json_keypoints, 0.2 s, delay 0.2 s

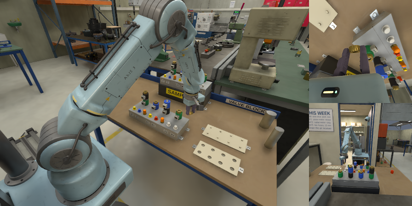R 566 -138 134, -2 -3 -100, -90 44 0, 27. Base. Camera -3 -343 572, 67 50 -55, 60 -80 0
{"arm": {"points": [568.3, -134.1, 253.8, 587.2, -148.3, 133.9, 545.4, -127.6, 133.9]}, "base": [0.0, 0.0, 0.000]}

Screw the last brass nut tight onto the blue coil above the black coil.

{"arm": {"points": [555.3, -90.1, 284.3, 575.2, -37.5, 177.9, 555.6, -34.0, 177.8]}, "base": [0.0, -0.1, 0.000]}
